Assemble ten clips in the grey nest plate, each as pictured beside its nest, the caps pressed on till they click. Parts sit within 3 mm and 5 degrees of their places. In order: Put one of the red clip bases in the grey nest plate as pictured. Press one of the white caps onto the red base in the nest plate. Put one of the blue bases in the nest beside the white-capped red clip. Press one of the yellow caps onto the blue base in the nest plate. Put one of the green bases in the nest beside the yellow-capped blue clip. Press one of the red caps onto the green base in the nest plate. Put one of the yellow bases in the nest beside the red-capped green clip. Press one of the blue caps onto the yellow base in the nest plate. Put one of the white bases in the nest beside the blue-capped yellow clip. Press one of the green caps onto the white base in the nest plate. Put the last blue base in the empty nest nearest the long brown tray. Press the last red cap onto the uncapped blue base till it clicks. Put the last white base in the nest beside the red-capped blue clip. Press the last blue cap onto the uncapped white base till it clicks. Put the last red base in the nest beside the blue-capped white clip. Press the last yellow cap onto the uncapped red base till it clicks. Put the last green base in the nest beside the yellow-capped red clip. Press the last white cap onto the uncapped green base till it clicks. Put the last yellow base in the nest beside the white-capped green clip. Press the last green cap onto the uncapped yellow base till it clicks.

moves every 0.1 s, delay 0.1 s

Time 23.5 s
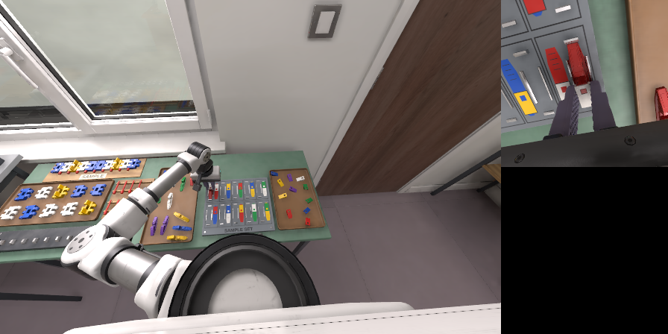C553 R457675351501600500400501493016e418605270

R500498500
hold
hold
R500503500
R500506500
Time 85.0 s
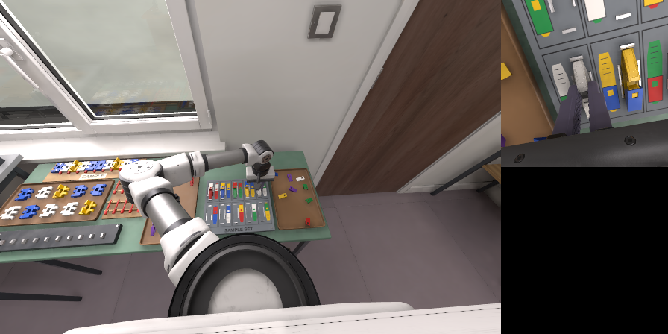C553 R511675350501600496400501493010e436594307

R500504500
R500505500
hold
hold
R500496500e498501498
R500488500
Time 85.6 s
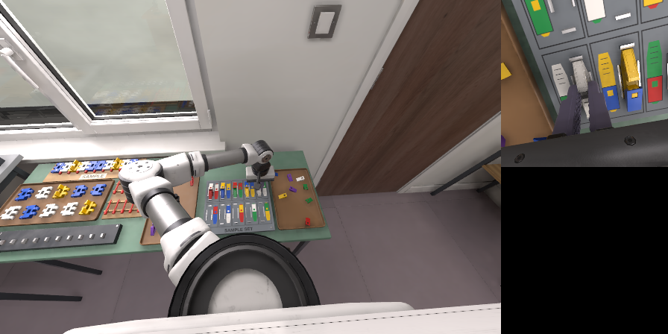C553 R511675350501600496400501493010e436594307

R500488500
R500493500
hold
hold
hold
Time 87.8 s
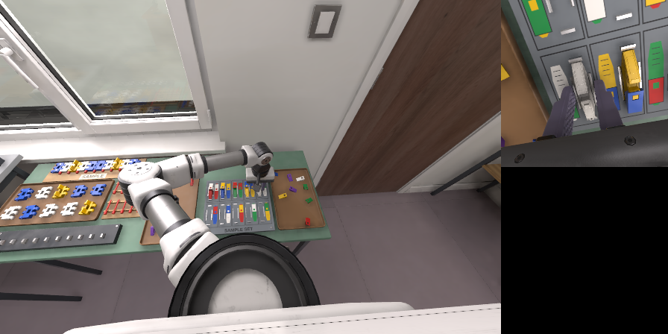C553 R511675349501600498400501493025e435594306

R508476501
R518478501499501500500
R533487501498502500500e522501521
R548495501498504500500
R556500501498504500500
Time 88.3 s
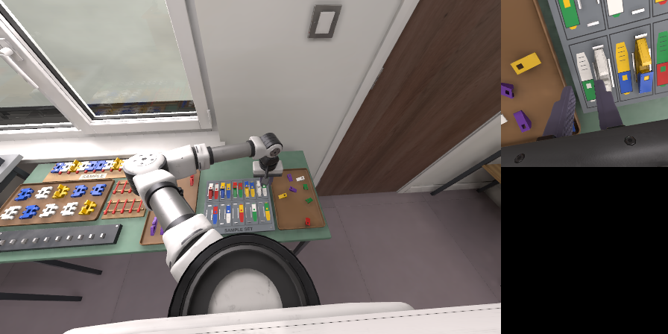C553 R523667350501600496400501496025e443592314

R557500502498504500500
R556500501497504500500
R556500501498505500500e549506525
R557500501498505500500e549507521
R554500501498504500500
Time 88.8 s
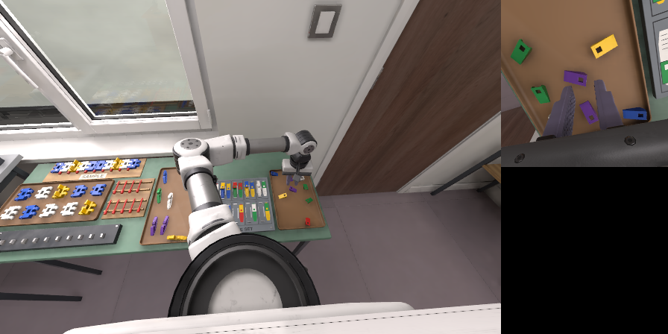C553 R551667351500600492400500504025e467594328

R542502501498503500500
R526505500499502500500
R512504500
hold
R500500501
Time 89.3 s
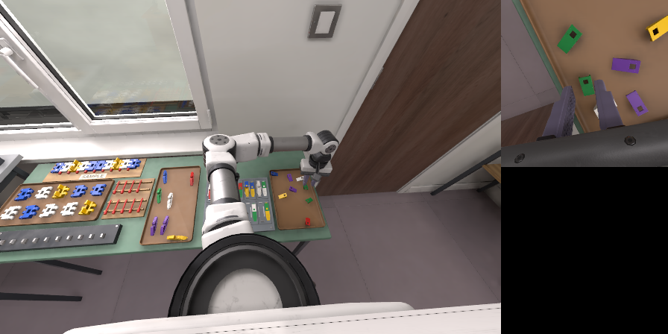C553 R564668351499599490400500507025e479595332

hold
hold
R499509500
R499518501
R499523501
R500522500
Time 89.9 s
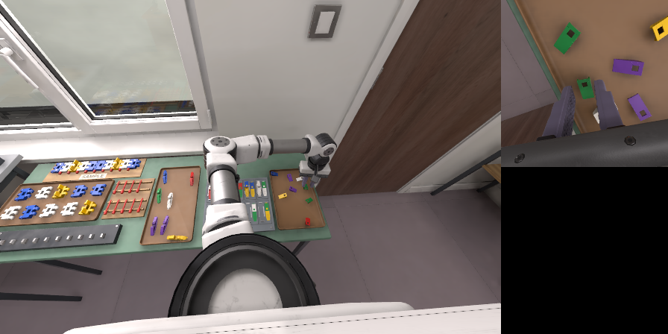C553 R563674351499599490400500507025e480598332

R500516500
R500509500
hold
hold
hold
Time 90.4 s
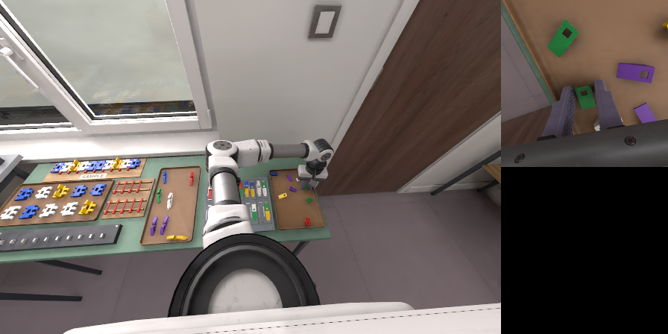C553 R563678351499599490400500507025e480600331

R500500500500500500475
hold
hold
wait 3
R500495500
R500485500
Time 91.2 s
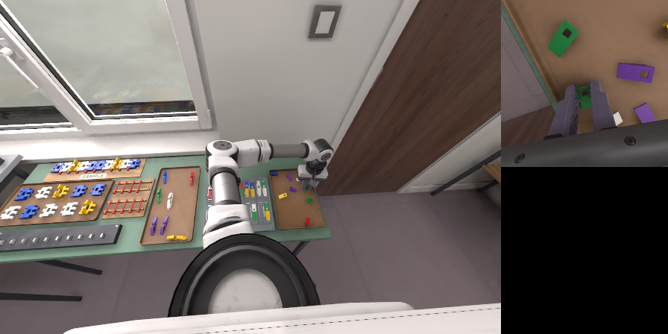C553 R563678351499599490400500507016e480600331

R496477500
R489474500500499500500
R475478501501498500500e472491494
R459486503502497500500
R448494503503496500500
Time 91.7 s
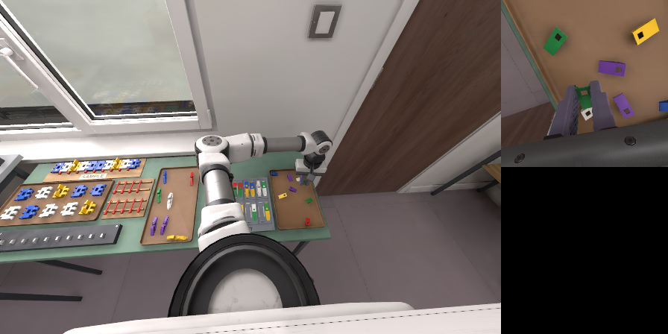C553 R554667352500600492400500504016e470595329

R443498503503496500500
R443500503503496500500
R443501503503496500500e454496473
R444502503503496501500e457498471
R444503502502496501500
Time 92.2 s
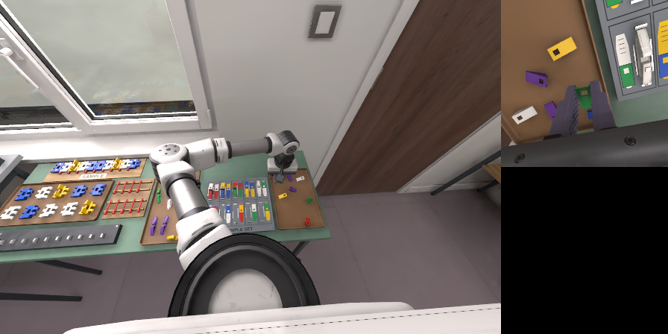C553 R526667353501600498400500497016e446592317

R452506502502496501500
R465509502502497500500
R481509501
R492505500
hold
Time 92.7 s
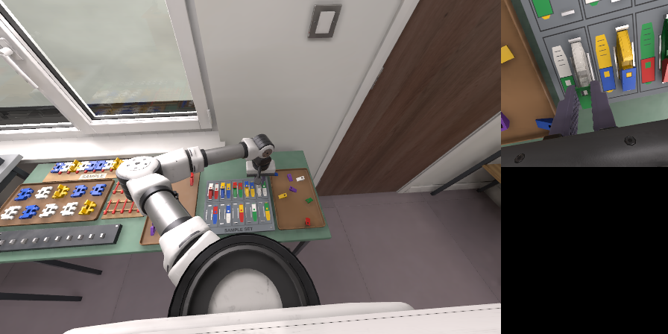C553 R511670354500600500400500493016e436591308

hold
hold
R500505501
R500509501499500500500
R501511500
R501509499
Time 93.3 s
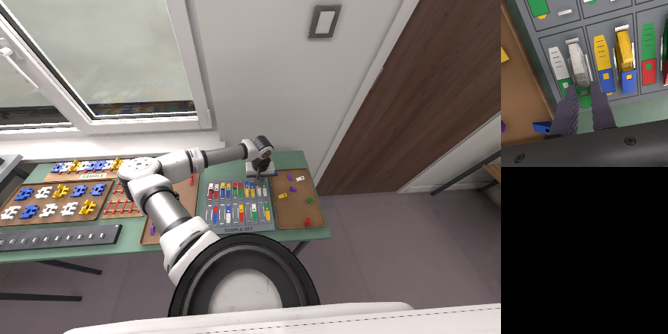C553 R511673354500600499400500493016e436592308

R501506499
R500502500
hold
hold
R500505500
R500511500
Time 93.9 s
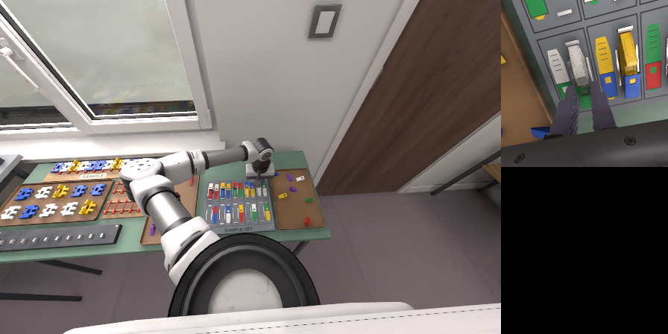C553 R511675354500600499400500493016e437593308

R500513500
R499516500
hold
R499515500
R499506500e500507498
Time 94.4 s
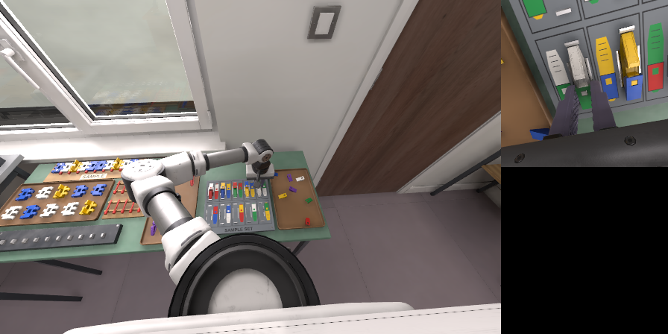C553 R511676354500600500400500493016e437594309

R500498500e498501498
R500496500
R500496500
hold
hold
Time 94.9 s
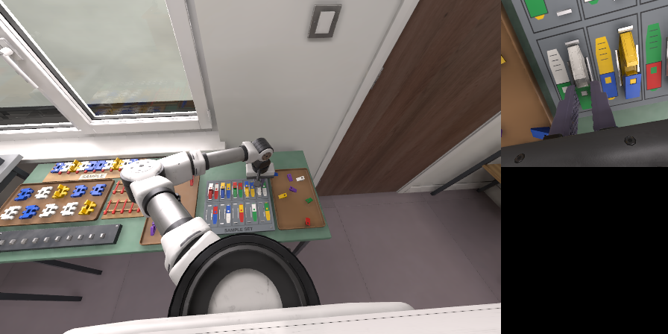C553 R511674354500600499400500493016e436594308

hold
R500503500
R500506500
R500506500
hold
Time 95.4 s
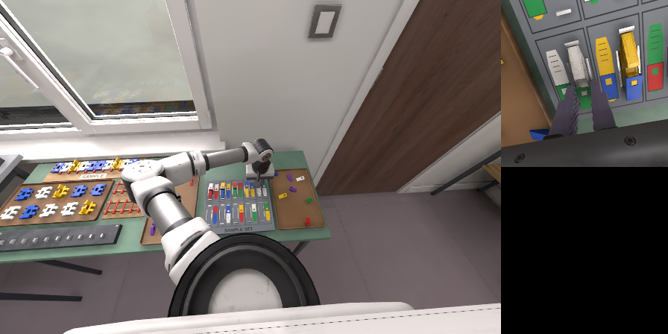C553 R511676354500600499400500493016e437594308

hold
R500503500500499500510
R500503500500499499507
hold
R499501500500500500500
R500494500
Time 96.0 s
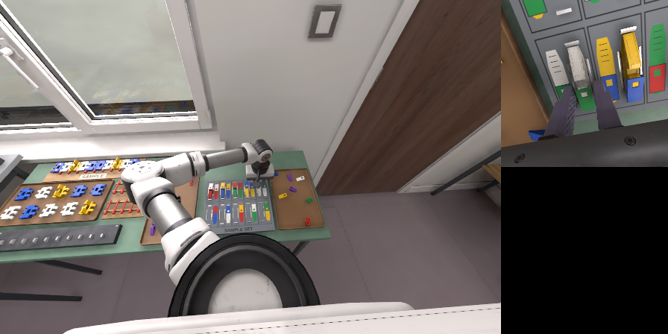C553 R511676354501600499400501492023e436595307

R500485500
R496479500500496500500
R488477501500490500500
R472482503500477500500
R453490506500461500500e476501471
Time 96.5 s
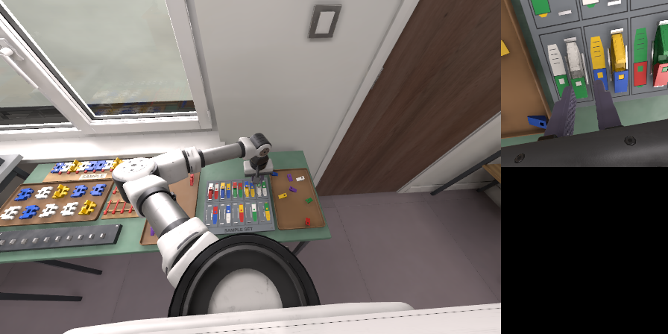C553 R506667354501600500403501478023e433590305

R441498507500449499500
R437501507500445500500
R436500507500445500500
R437500507501445500500e483506467
R437500508501445500500e486507470
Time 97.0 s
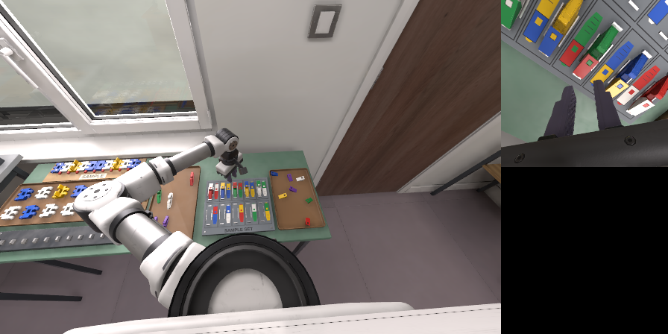C553 R475666358501600500460501408023e421593287

R437500508500445501500e490508475
R436500507500446501500
R437500507500446500500
R437500507501445500500
R438500508501445501500
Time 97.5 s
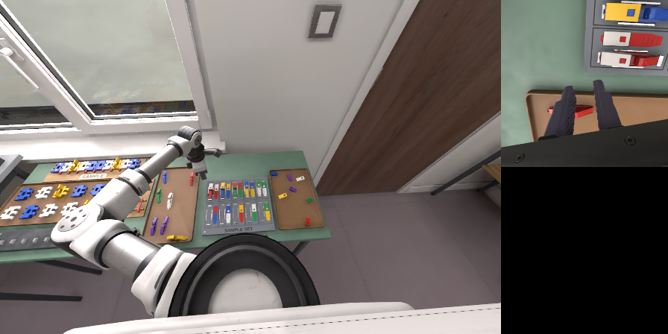C553 R443667362501600500552500415023e417595276

R437500508501445501500
R438499508500446500500
R437499507500446500500e502504503
R438499508501446501500e504505508
R447500506501453501500e504502510
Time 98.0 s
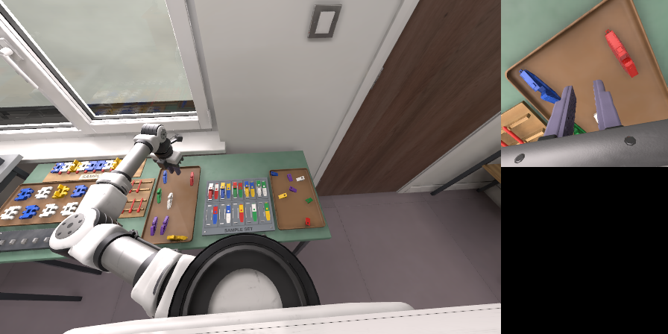C553 R411666365501600500600499494023e418597277

R462500505501467501500
R479500503500482501500
R492500502500493501500
hold
R500500500
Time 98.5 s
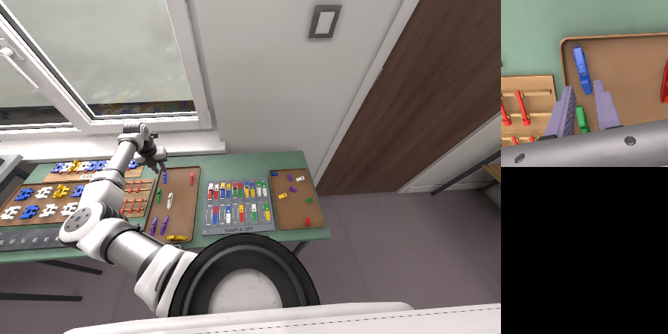C553 R400667367500600500596500526023e419597280

hold
R500500500500500500496
hold
R500502500
R500509500
R500517500
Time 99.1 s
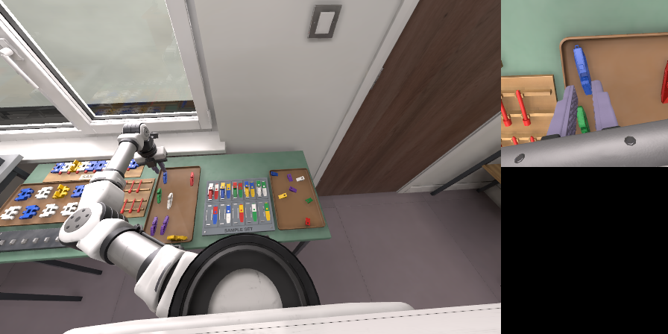C553 R400668367500600500596500526019e419597280

R500522500
R500522500
R500516500
R499509500
hold
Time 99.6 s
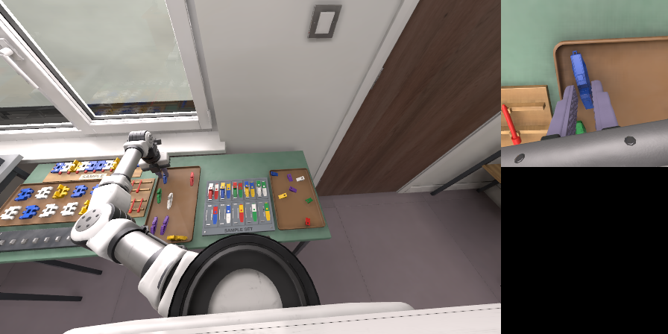C553 R400677367500600500596500526019e421601281

hold
hold
R500500500500500500481
hold
hold
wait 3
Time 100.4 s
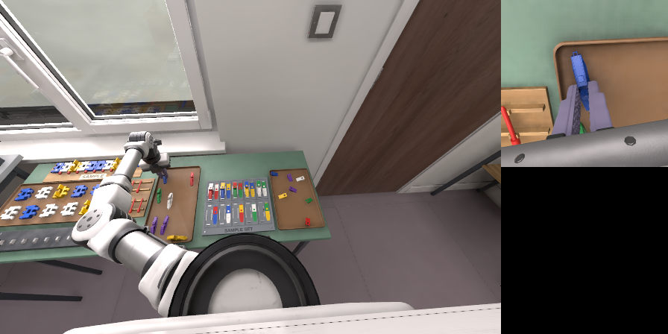C553 R400677367500600500596500526011e421601281

R500498500
R500490500
R501481499
R507475495
R515476488500501500500
R530485475500503500500
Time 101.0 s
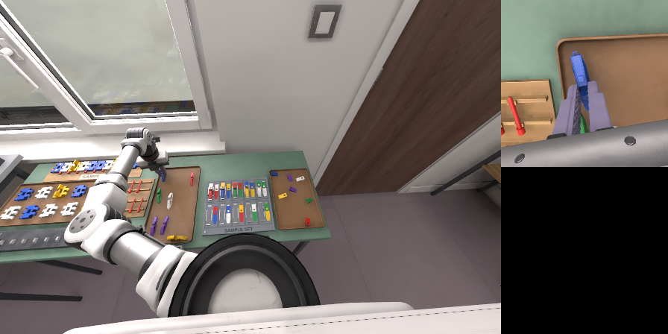C553 R402669365500600500597500526011e418598276

R543495464500504499500
R551501458499505499500e492511458
R552501458499505499500
R552502458499505499500
R552502457499505499500
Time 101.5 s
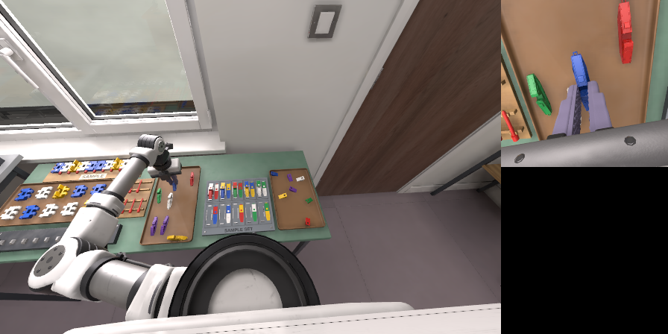C553 R424666347499600500598500519011e414601256

R552502457499505499500
R552501458499505500500
R552501458499505499500
R550502459499505499500e503508480
R539504468
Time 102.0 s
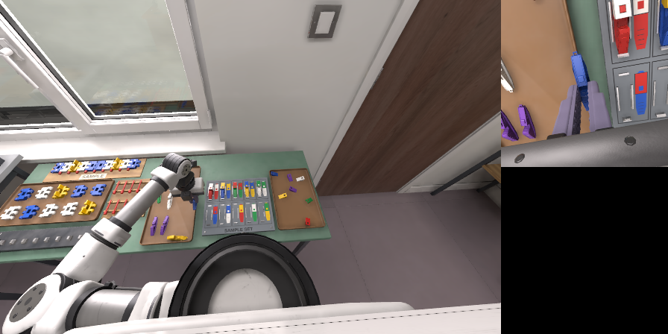C553 R450667326500600500599500510011e414603243

R525505480500502500500
R512504491
R504502497
hold
hold
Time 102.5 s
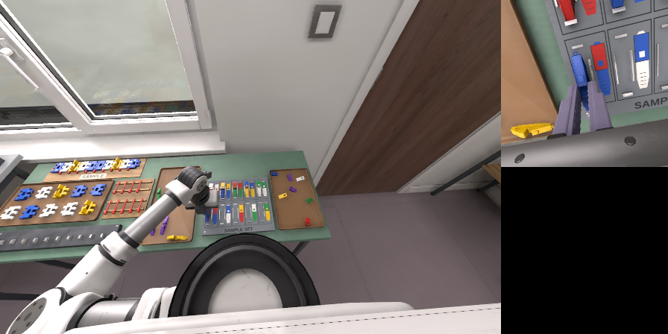C553 R459668319500600500600500508011e415605240

R500506500499500499500
R501512500499500498500
R501515500
R500514500
R500511500
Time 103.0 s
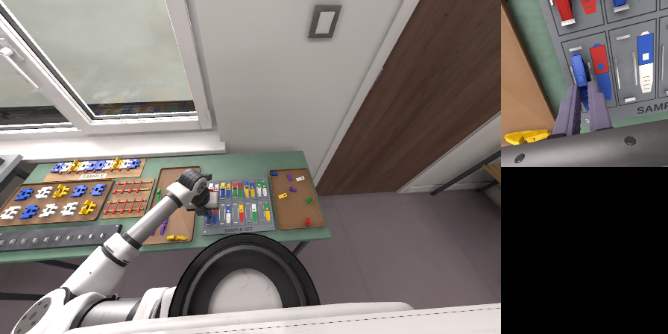C553 R460673319502600499600498508011e416607240

R500507500
R500504500
hold
hold
R500504500500500500518
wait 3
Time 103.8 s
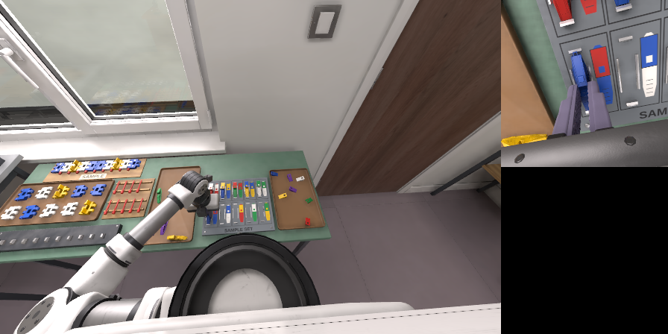C553 R460674319501600500600499508011e416607241

hold
hold
R500494500
R500485500
R504479500500501500500e498495503
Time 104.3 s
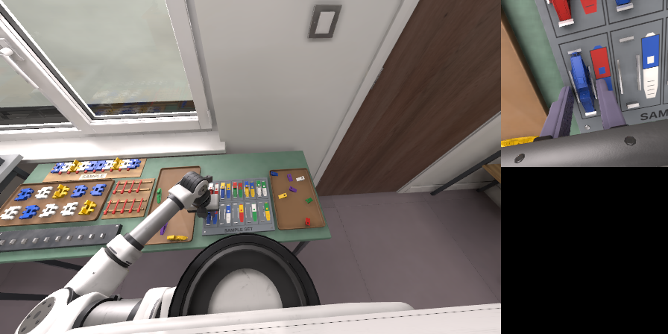C553 R460674319501600500600499508029e415607240

R513479499
R529485499499503500500
R547493498498505500500
R559499497498506500500e507514542
R564501496498506500500e512519548
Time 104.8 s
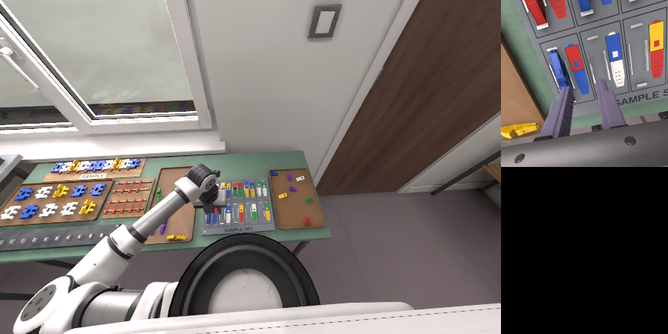C553 R473666318501600498600499502029e416608252

R564500496498506500500e517520552
R564500496499506500500e519511560
R565500496499506500500e522502566
R565500496499506500500e529502568
R564500497498506500500e536497569
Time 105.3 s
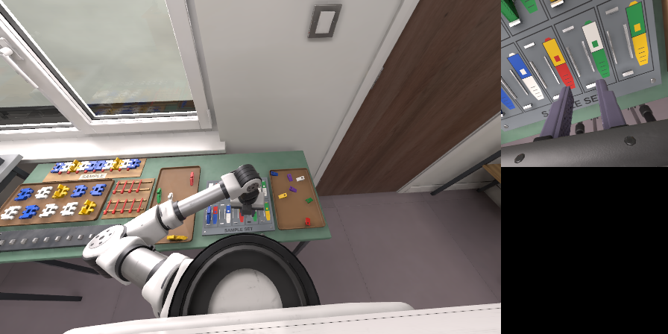C553 R506666316500600495600500492029e427613283

R564500497498506500500e543501565
R564500497499506500500
R565500495499507500500e555499556
R565500496499507500500e559494552
R565499496499506500500
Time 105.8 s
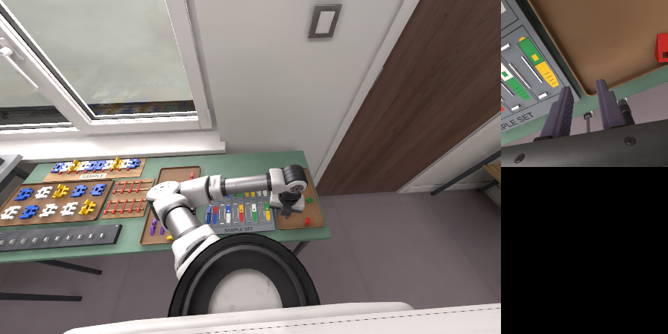C553 R538666314498600492598501481029e453613314

R556501497499505499500
R539502497499504499500
R521503499
hold
R502501500500500500500
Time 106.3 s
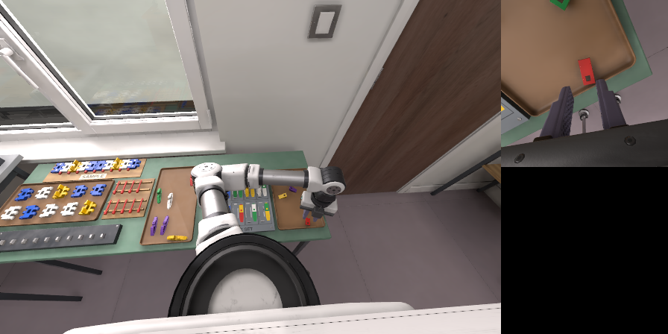C553 R558667313497600490597500474029e470614323

R500500500
hold
R499501501
R499509500
R500517499
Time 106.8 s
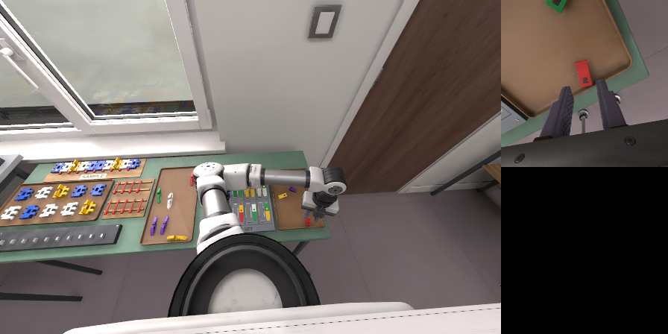C553 R558668313497600490597500474029e470615322

R500522499
R500521500
R500515500
R500509500
hold
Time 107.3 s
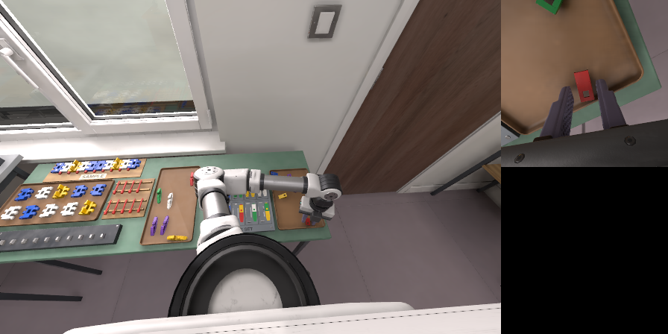C553 R559677312497599490597500474029e470617321

R500501500
hold
hold
R500500500500500500471
hold
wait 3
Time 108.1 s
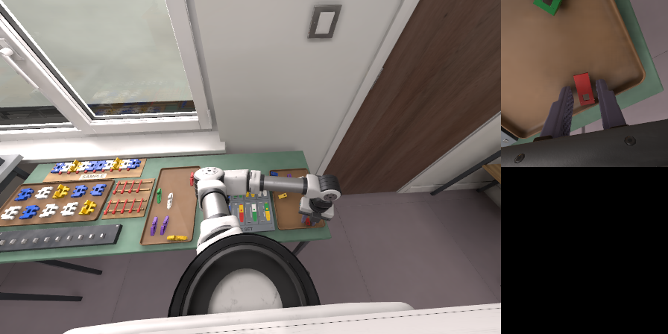C553 R559677313497599490597500474018e470617321

hold
R500495500
R500486500
R496477501e496494502
R488473502500499500500
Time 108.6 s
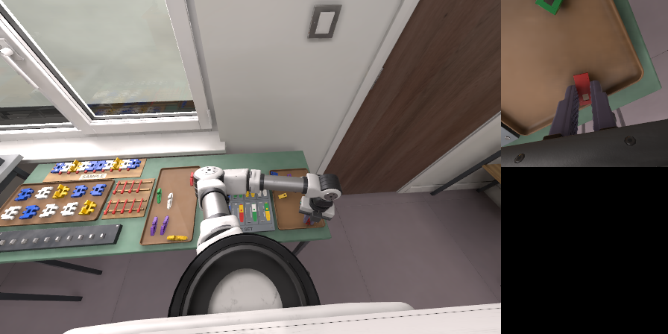C553 R558674313497600490597500474016e470616321

R472478503501497500500
R453488506501495500500
R439496507501494500500
R435499508501494500500e437489460
R435500508502494500500e441488455
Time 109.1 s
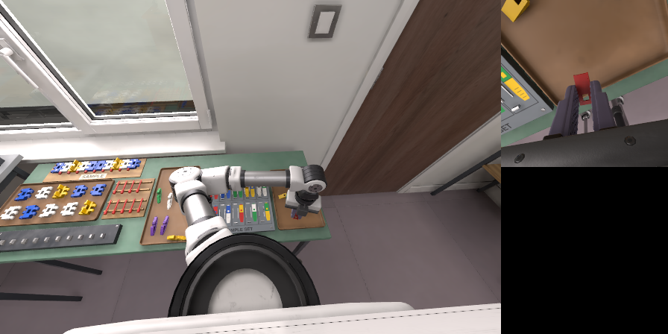C553 R538666315499600492598500481016e446610310

R435501508502494501500e445486451
R435500508502494501500
R435500508501494500500
R435500508501494500500
R435500507502494500500
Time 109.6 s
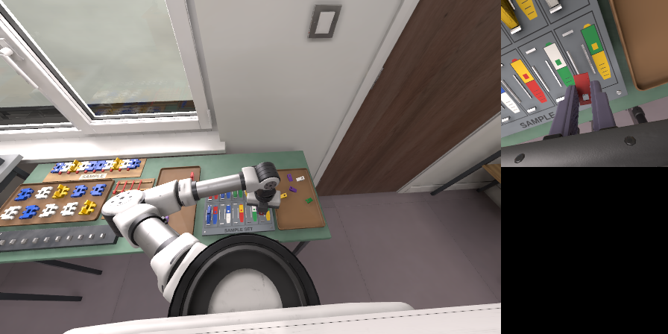C553 R506666319500600495600500492016e422601283

R435500508502494500500e475483444
R435500508502494500500e481485446
R436500508502494501500e486486451
R436501507502494501500e490487455
R445504506501495500500
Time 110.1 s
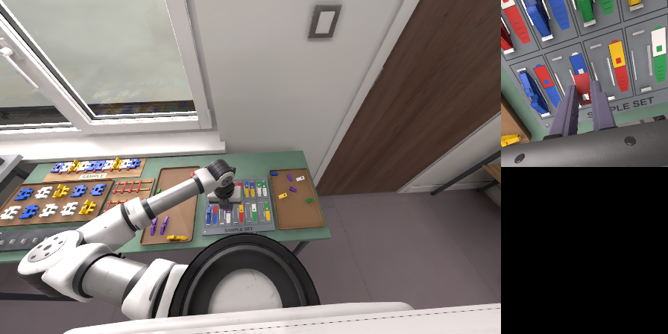C553 R474666323500600499600500502016e412593256

R460507505501496500500
R478508503
hold
hold
hold
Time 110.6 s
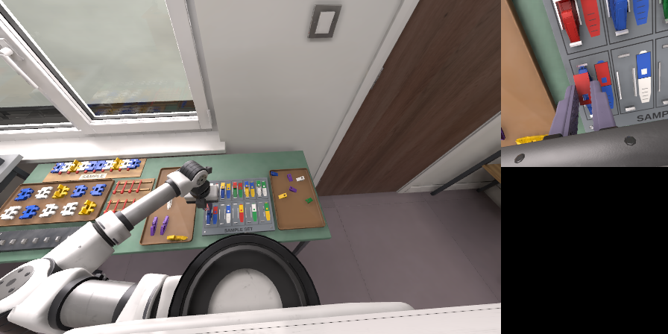C553 R459669324500600500600500507016e411592250

hold
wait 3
R501505500500499499500
R501509499
R501511499
R500509499
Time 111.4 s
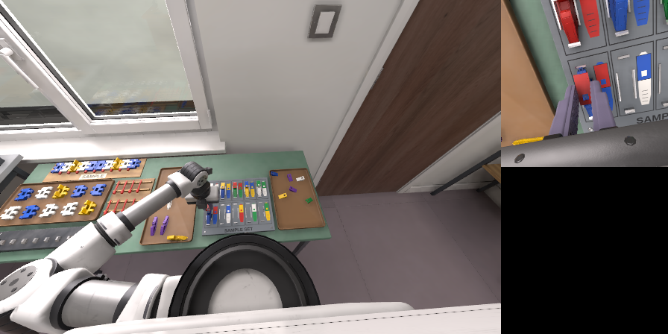C553 R459671324501600500600499508016e412594250

R500506500
R500502500
hold
hold
R500505500
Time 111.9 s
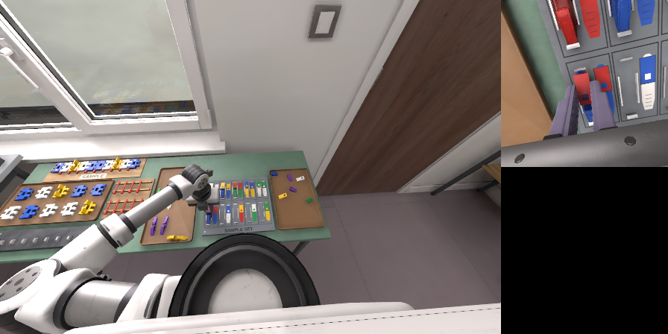C553 R460673324501600500600499508016e412594250

R500510500
R500513500
R500515500
R500516500
R500514499
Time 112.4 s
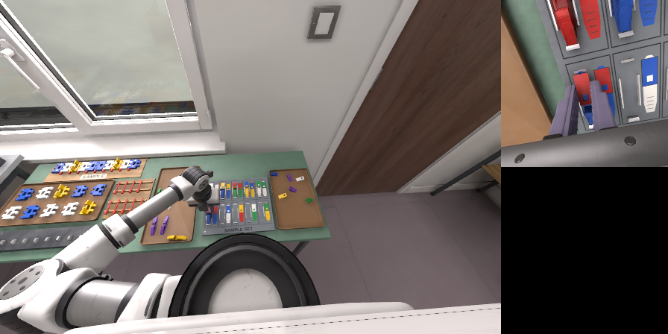C553 R459675325501600501600499508016e412596251

R500505499
R500496499
R500494500
R500495500
hold
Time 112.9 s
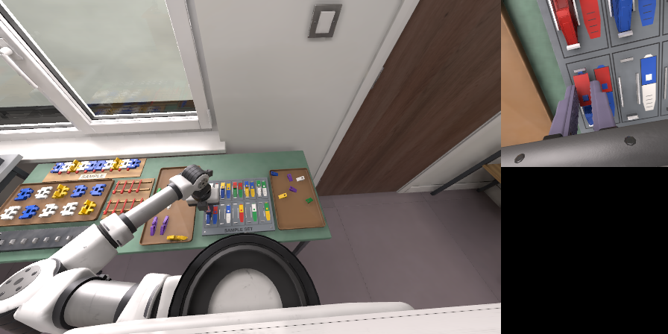C553 R460673324501600500600499508016e412594250

hold
hold
R500504500
R500507500
R500506500
hold
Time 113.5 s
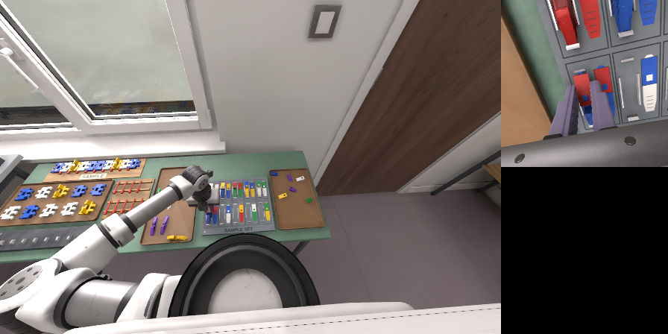C553 R460675324501600500600499508016e412595250

hold
R500502500500500499510
R500502500500500499507
R500502500500500500500
hold
hold
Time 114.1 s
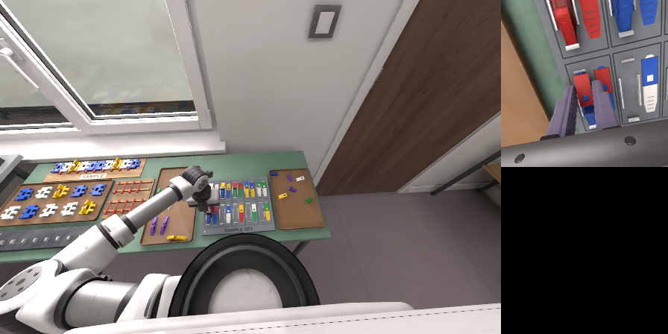C553 R460675324501600500600499508026e412595250

hold
R500495500
R500486500e499496498
R496479502
R488478504
